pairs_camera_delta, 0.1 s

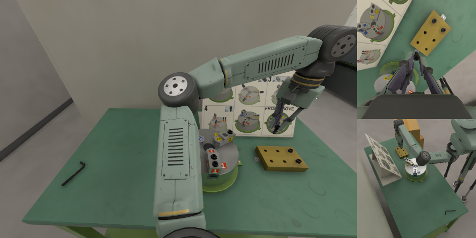R 346 17 464, 1 78 63, 57 51 -64, 14. Base. Camera 486, 0 -78 -63

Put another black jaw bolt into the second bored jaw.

position x=-60 y=-13 z=-12 rotation rx=-0.5 ry=-5.4 rz=-3.7 grip=-5 | base forward=+0 left=+0 turn_left=+0.0
